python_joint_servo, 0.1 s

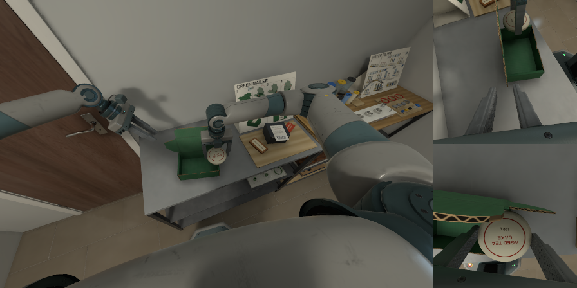R joints 73 33 -95 117 71 -84 93, 491 -113 116, -1 0 -100, -13 -99 0, 98. L joints 86 47 -98 98 112 -60 -55, 597 157 222, -9 -52 -85, -99 13 3, 32. Torso joints 860. Base. Head -14 54. Camera 127 -17 735, 56 -14 -82, -25 -97 0
right.servo_j([1.273, 0.570, -1.655, 2.035, 1.236, -1.470, 1.628])
right.gripper.move(0.098)
left.servo_j([1.498, 0.821, -1.709, 1.715, 1.963, -1.041, -0.955])
left.gripper.move(0.032)
torso.move(0.860)
base.move(0.000, 0.000, 0.000)
head.move(-0.251, 0.949)

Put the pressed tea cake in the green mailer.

right.servo_j([1.272, 0.382, -1.654, 1.914, 1.239, -1.481, 1.692])
right.gripper.move(0.095)
left.servo_j([1.498, 0.822, -1.709, 1.716, 1.963, -1.040, -0.955])
